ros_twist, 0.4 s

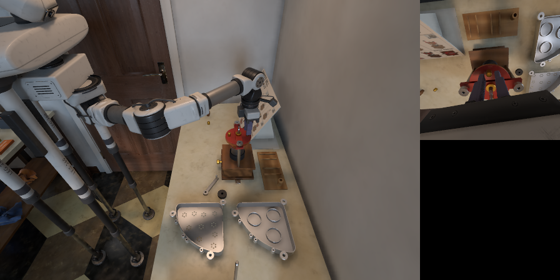R 841 -4 239, 0 -1 -100, 13 -99 1, 22. Base. Camera 720 -667 786, -4 74 -67, 100 1 -5

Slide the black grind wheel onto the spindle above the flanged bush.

twist: {linear: {x: -0.064, y: -0.087, z: 0.120}, angular: {x: 0.00, y: -0.01, z: -0.54}}
gripper: {position: 0.049}
cmd_vel: {linear: {x: 0.000, y: 0.000}, angular: {z: 0.000}}
